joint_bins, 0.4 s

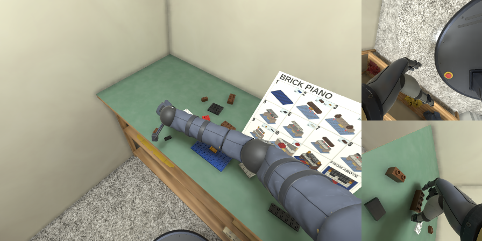R joints 51 3 -71 62 6 -55 14, 665 22 823, 41 -41 -82, 71 71 0, 55, tips 15 -1 125, 15 94 126, 6 44 74, -10 41 66, -22 39 59. L joints -25 6 1 60 0 -50 29, 32 270 460, -72 -21 -66, -53 -44 72, 96, tips 15 12 123, 21 -106 124, 4 -106 125, -13 -107 122, -28 -104 102. Torso joints 739. Base. Head -2 51. Camera 127 -3 1445, 64 -3 -77, -4 -100 0

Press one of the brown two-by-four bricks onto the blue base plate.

136 136 132 143 153 123 118 95 128 139 128 128 117 128 128 128 128 128 128 128 128 128 128 128 128 128 128 128 128 128 255 128 128 128 128 128 128 128 128 128 128 128 128 128 128 128 128 128 128 128 128 128
